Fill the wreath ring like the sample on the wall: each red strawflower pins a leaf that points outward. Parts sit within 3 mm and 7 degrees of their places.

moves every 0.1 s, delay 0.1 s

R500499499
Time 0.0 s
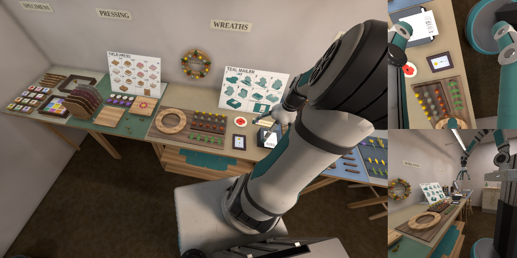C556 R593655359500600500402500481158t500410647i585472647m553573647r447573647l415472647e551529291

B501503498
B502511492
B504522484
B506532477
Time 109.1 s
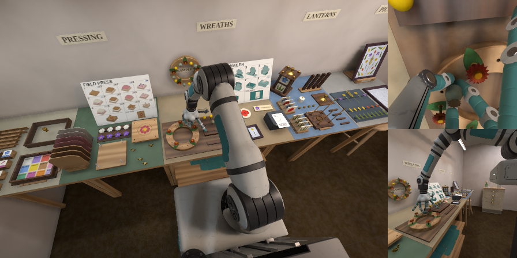C556 R493721411495600495427493432005t500491646i606465635m507508647r493509647l393465634e516581350

hold
Ri501500499m499499500r501499500l499500499
Rt500501500i501500500m500499500r500499500l499500500
Rt500499500m500501500r500501500
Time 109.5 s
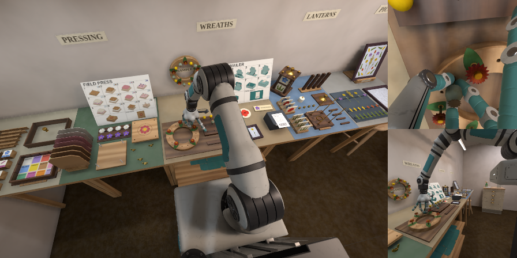C556 R493721411495600495427493432005t500491646i605466636m507508647r493509647l393465635e516581350

Rm500501500r499501500
Rt500498500i500499500m501502500r499502500
Rt500498500i501500500r499502500l502500501
Rt500494500i502499498m503505499r497504499l499500500
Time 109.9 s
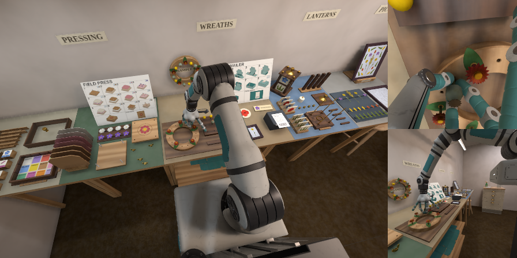C556 R493721411495600495427493432008t500489646i606465635m508509647r492510647l393465634e516581350

Rt500491501i504499497m504507500r496507500l496499497
Rt500489501m506509500r494509500l495498496
Rt500491500i504499497m505508500l496499497
Ri504499497
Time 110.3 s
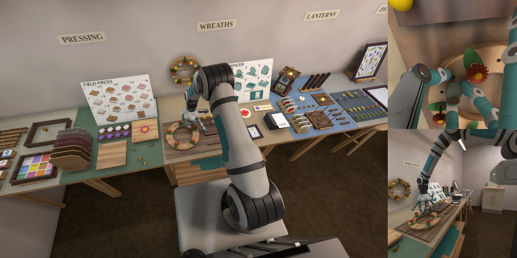C556 R493721411495600495427493432025t500479647i608465634m512516647r487517646l389464631e516581350

Rt500497500i504499496l499500499
Rl498499498
Ri504499496r500501500
R501495500i504499496
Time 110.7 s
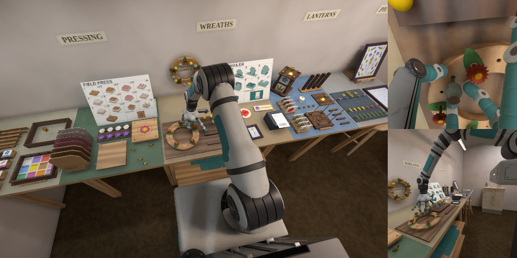C556 R493720411495600495427493432034t500475647i609465632m515520646r485520647l388463630e516581350

R501489500
R502480499
R504472499
R516471500500499500500
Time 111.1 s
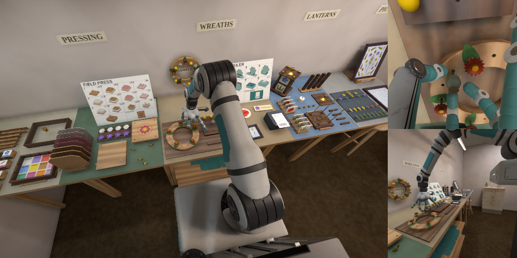C556 R495711411495600496427493432034t500475647i610465632m515520646r486520647l387463629e517575347

R533478502501497499500
R546487504501495499500
R551494505501494499500
R550500504501494498500
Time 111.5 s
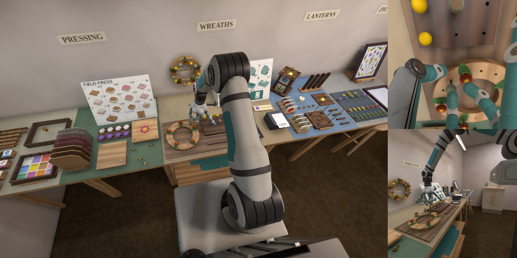C556 R512706413496600497431495427034t500475647i610465632m515520646r486520647l387463629e526569346

R545503503502495498500
R537505502502496498500
R528507501502497498500
R518508501502499498500
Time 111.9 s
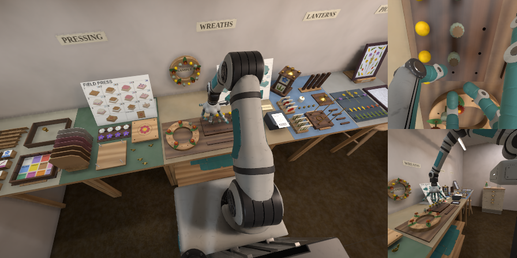C556 R529709415499600500436499423034t500475647i610465632m515520646r486520647l387463629e534570348

R509507500
R503505499
hold
hold
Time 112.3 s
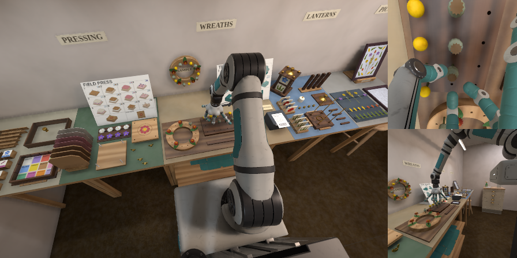C556 R531711415500600500436500423034t500475647i610465632m515520646r486520647l387463629e535571348

hold
R500510499
R500520500
R500522500
R501518499
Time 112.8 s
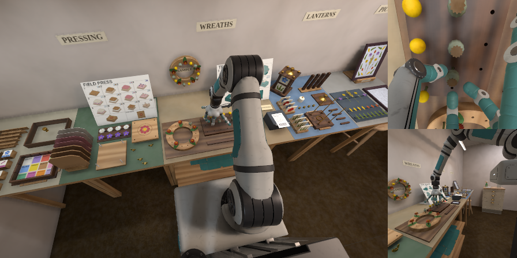C556 R530718415500600500436500423034t500475647i610465632m515520646r486520647l387463629e535576351

R501512498
R500507498
R500503499
hold
